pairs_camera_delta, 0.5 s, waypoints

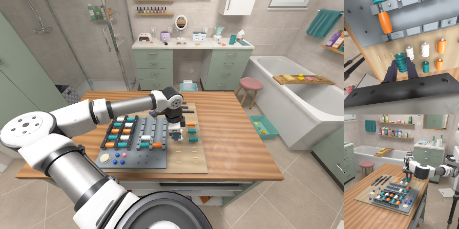R 19 101 603, 9 71 69, 0 -70 72, 24. Base. Camera 589, 0 -71 -70

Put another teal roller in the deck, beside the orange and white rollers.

position x=-84 y=-17 z=+17 rotation rx=-0.1 ry=+2.2 rz=-3.1 grip=-24 | base forward=+0 left=+0 turn_left=+0.0
